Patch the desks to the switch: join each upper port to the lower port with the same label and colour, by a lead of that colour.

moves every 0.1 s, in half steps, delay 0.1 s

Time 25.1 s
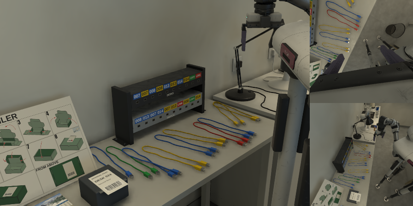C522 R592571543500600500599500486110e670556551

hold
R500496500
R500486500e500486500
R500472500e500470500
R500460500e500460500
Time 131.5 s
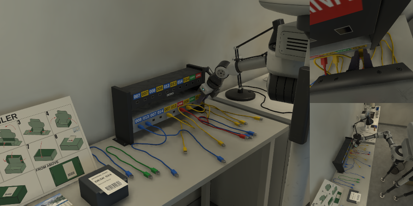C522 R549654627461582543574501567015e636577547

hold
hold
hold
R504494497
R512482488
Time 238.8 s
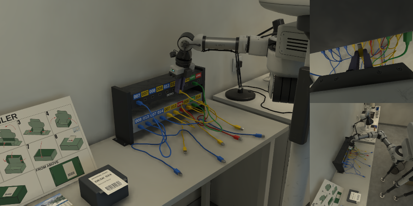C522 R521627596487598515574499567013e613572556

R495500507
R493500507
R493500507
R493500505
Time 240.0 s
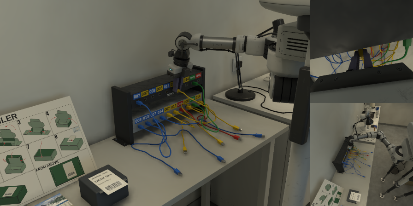C522 R519627598488598514575500567013e609572557

R481500520
R485500517
hold
R485500517
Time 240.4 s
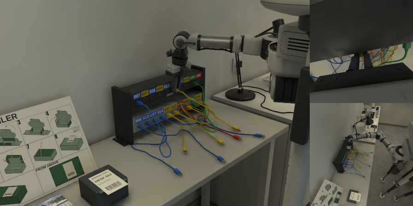C522 R518627599489599513575499567013e607572557

hold
hold
hold
R490500510
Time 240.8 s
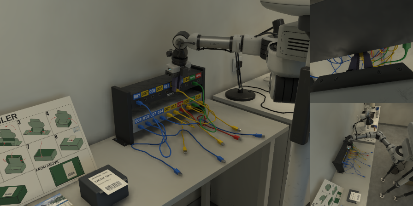C522 R518627599489599513575499567013e607572557

R495500505
R498500500
R500500500
hold
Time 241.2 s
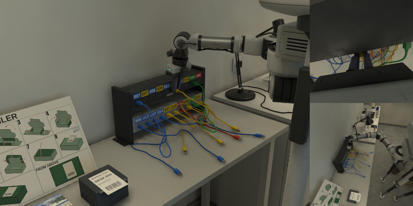C522 R518627599487598515575499567013e609572557

hold
hold
R500500498500500500511
hold
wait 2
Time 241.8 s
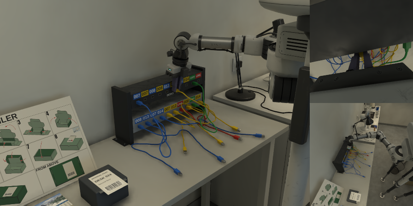C522 R518627599487598515575499567021e609572557

hold
hold
R502492502
R506480501
R517470507
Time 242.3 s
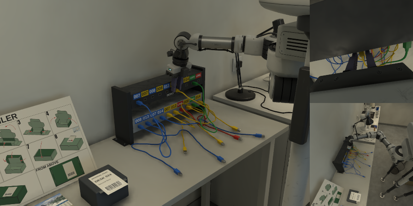C522 R519626599487598515575499567024e610571557

R536464520
R555466537500500502500
R570476553
R569488557
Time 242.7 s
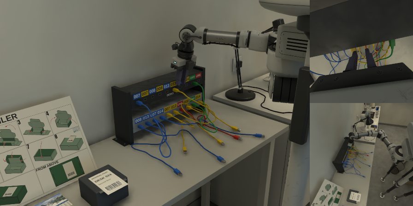C522 R530619606486598515575500567024e617568555

R558498551500502500500
R543504539
R531506529
R524506522
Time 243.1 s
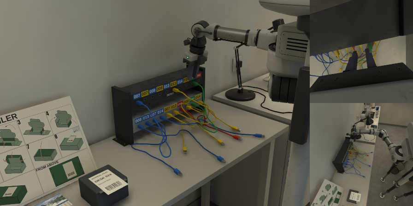C522 R539619615486598515575500566024e620569554

R517506517
R512506510
R507504507
R505502505
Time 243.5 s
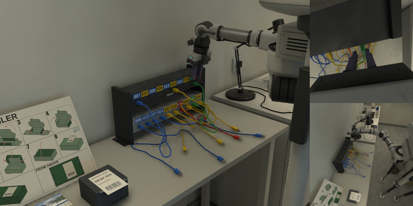C522 R543620618486598515575500566024e621570553

hold
R500502500
hold
hold
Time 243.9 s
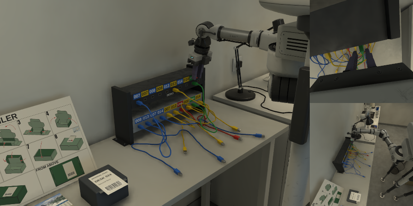C522 R543620618486598515575500566024e621570553

hold
R498504500
R498510502
R497520505e500518500
R497526505
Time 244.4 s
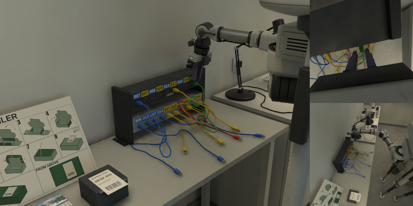C522 R543622619486598516575500566024e621572554

R497524505
R496520503
R498514502
R498508502
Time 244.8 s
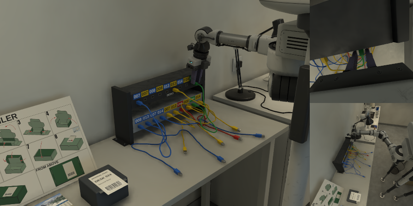C522 R542627619486598515575500566024e620574554

R500504500
hold
R500500500
hold
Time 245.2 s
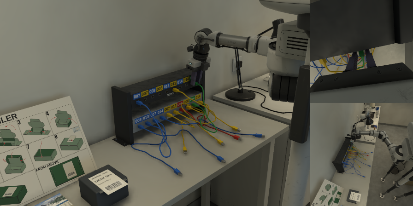C522 R542627620486598515575500566024e620574554

hold
hold
R500500500500500500476
hold
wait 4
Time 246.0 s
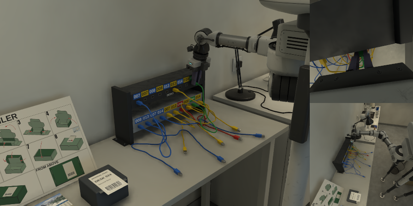C522 R542627620486598515575500566013e620574554

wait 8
R495500505
R490500512
R487500517
R483500519
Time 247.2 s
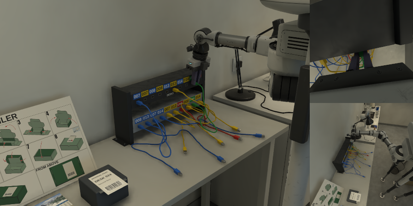C522 R542627620488598514575500566013e618574555

R485500519505500503500
hold
hold
hold
R490500510
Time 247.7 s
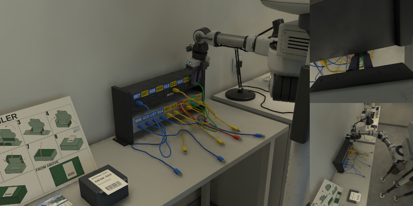C522 R542627620488598513575500566013e617574555

R495500505
R498500500
R500500500
hold
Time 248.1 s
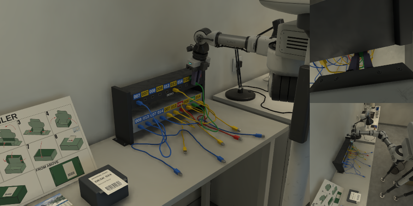C522 R542628620487598515575500566013e619574554

hold
R500500500500500500511
hold
hold
R500500498
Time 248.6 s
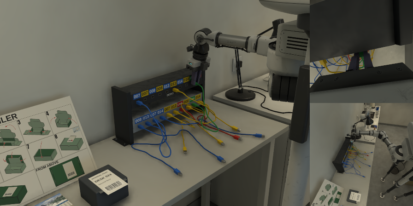C522 R542628620486598515575500566024e619574554

hold
R500500500
R500494500
R502486498502500502500
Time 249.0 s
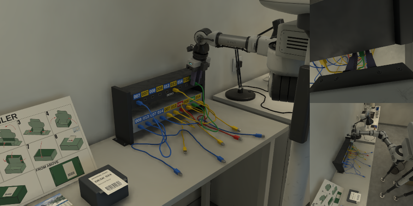C522 R542627620486598516575500566024e619574554

R500478490507500505500
R498472478512500510500
R495478470517500515500
R491490469521500519500
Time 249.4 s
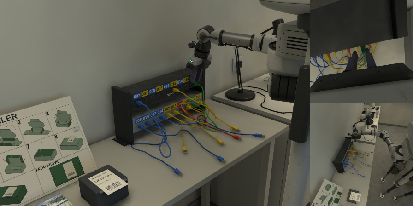C522 R541622616480595524575499566024e627573551

R489504469524500522500
R489514473524500522500
R492524479524500522500
R495532485522500521500
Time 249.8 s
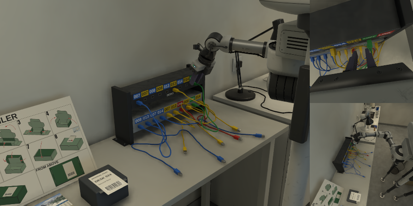C522 R539624610465584541575499566024e639581545

R498540488520500519500
R499548492517500515500e527566471
R497556494514498512500
R498560498512498510500
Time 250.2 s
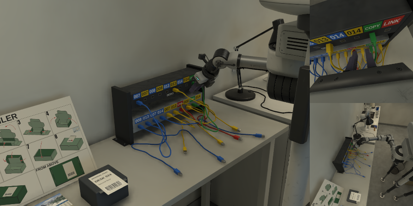C522 R538634608455574551575500566024e645594539

R500556500509500507500
R500548500505500505500
R500540500
R500532500
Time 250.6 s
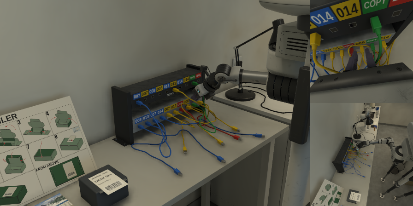C522 R538645608452569554575500566024e646602535

R500522500
R500514502
R500510500
hold
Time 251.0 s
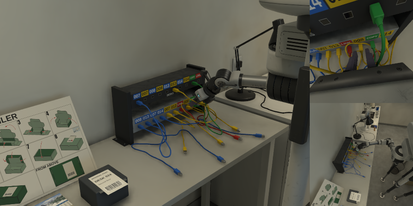C522 R538649608452569554575500566024e646604535

hold
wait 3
R497502505
R493506507
R490510510
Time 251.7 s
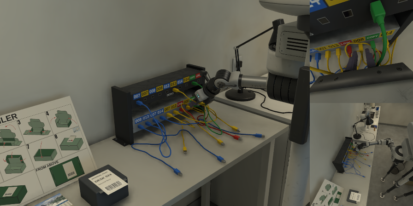C522 R537649609452570554575500566024e645604535

R488514512
R488514512
R490512510
R495508507502502500500
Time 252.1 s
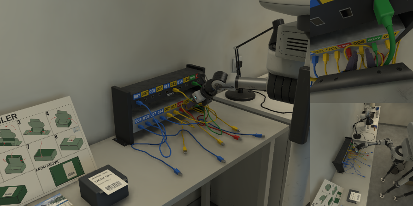C522 R535652611452570554575500566024e642605537

R497506505
R498504502500500500500
Re498508498
hold
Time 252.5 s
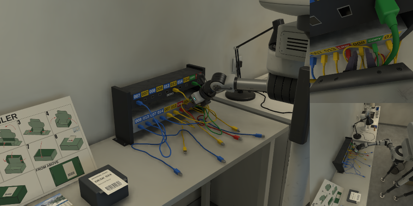C522 R534653612453569555575500566024e641607537

hold
hold
R498500500500500500476
hold
hold
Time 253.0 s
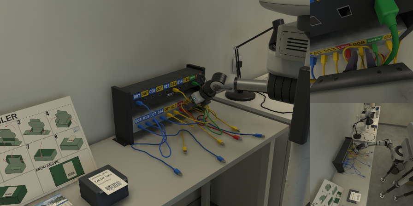C522 R534653612453569555575500566024e641607537

hold
hold
hold
hold
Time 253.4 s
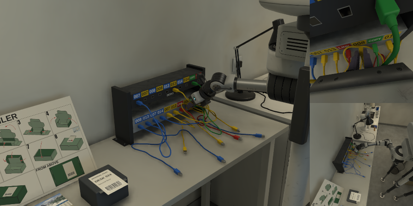C522 R534653612453569555575500566013e641607537

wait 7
R495500507
R490500512
R485500517
R483502521
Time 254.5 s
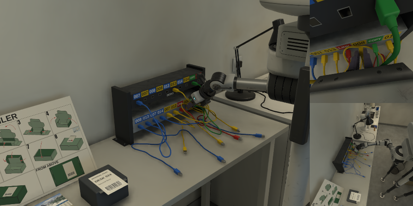C522 R534653612453570554575500566013e640606538

R485500519
hold
hold
R492500510
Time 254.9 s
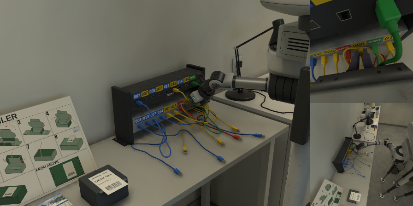C522 R534653613454571553576500566013e640606539

R496500503
R500502500
R500502498
hold
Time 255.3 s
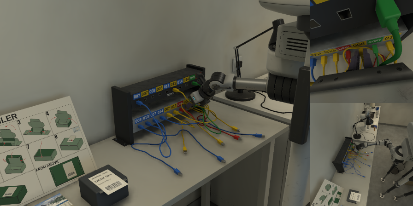C522 R534653613453569554575500566013e640607538

R500500498
hold
hold
R500500498500500500511
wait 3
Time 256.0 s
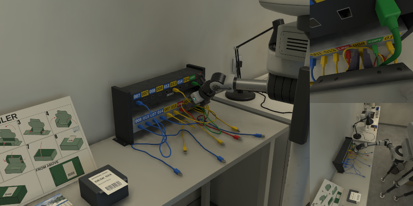C522 R534653612453569555576500565017e641607538

R502500500
hold
R504494497
R510482488
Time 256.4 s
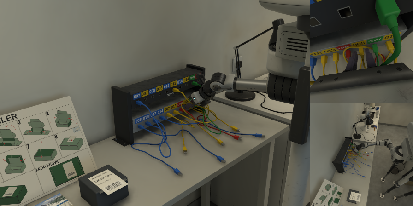C522 R534652612453569555576500566024e641607537

R521460478
R531432468498502500500
R535420466494516499500e531466489
R533424470491536497500
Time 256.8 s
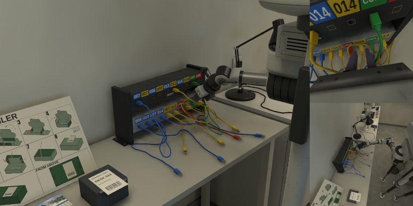C522 R540640606456570556579501562024e647601535

R528434475487550498500
R525442479486556498500
R528446483486560498500
R530448485486562500500e461476535
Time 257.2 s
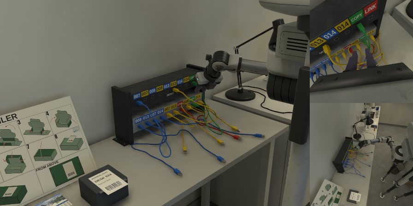C522 R547627601480576561596504526024e643595540

R532450484487562504500e461478531
R534454486487562504500e466472528
R541458489487562506500e479444522
R547462490487560508500e492414514
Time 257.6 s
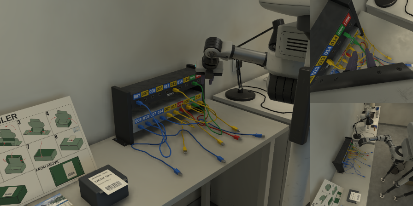C522 R554617598505582557598508481024e637587545

R552468493490560510500
R556478494492562510500e507404495
R556488496492562512500e514386485
R562494493492560514500e515408479
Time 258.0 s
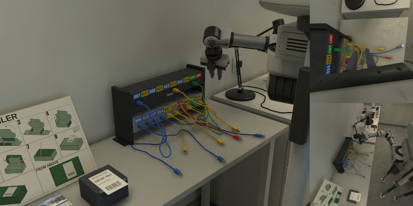C522 R566612597522587545578512439024e639567544

R559504488494560513500e518440477
R556510482496560513500e517458479
R548518475498560514500e517484483
R540530471499560516500e515482483
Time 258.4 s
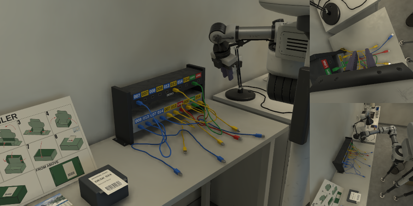C522 R578614593529591530542516411024e643558540

R530540473500560514500e510494490
R522548476502562514500e510516496
R513556481504562513500e509536503
R508558488506560513500
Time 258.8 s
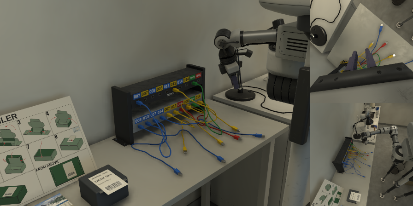C522 R583624588530594518496520402024e646560538

R507558493508560513500
R505558495508560511500
R503564495510558510500
R500574498514554512500
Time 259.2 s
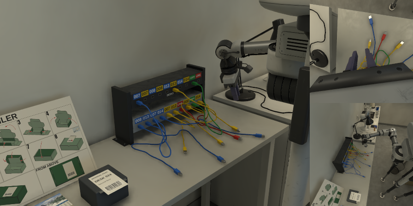C522 R584637586529595510453523415024e646569539

R502584498514542510500
R502590500514522508500
R502582500511506506500e507550493
R500564500e503540495
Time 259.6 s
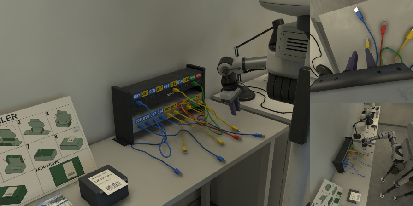C522 R584657586525596514435527429024e648580538

R500544500e500530498
R500532500e496520501
R502524500
R500518500
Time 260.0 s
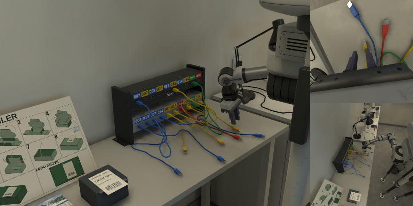C522 R584663586525596514435527429024e648585538

R498512500
hold
hold
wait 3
R500500500498502498500
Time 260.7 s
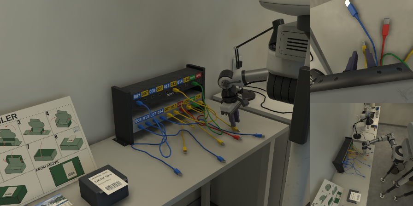C522 R584665586524596515435527429024e647586538

R500500498495504495500
R500502498490506490500
R498504498486508488500
R498504498481510487500
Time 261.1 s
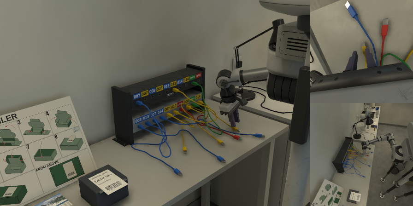C522 R584665586530595508434527429024e643585542

R498506498480510487500
R498508498480510487500
R498508498481510487500
R498510498486508490500
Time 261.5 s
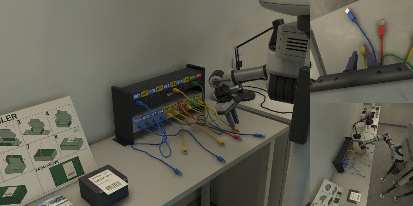C522 R584667585539592492431523431024e634587547

R500512498491506493500
R502512500
R500508500498500498500
R498504500498500500500
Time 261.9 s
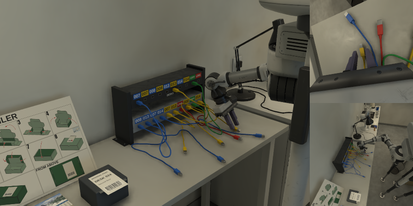C522 R584669585542589485430522432024e631588549

R500502500
hold
hold
hold
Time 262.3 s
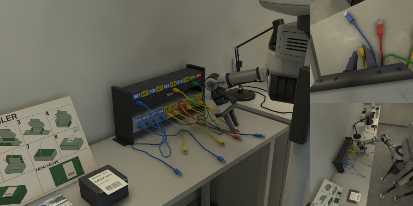C522 R584669585542589484430521432024e631589549

R500500500500500500476
hold
hold
hold
hold
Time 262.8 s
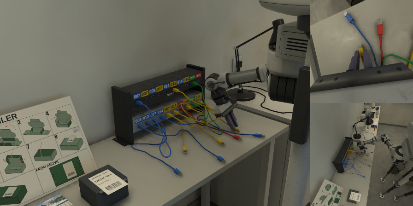C522 R584669585542589484430521432012e631589549

hold
Re502510498
Re505526493
Re505536491
R500496500e505532491
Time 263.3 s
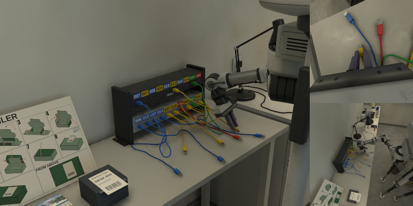C522 R584669585542589484430521432012e632593547

R498478500e505510495
R498454502e506488499
R497424505
R495400507
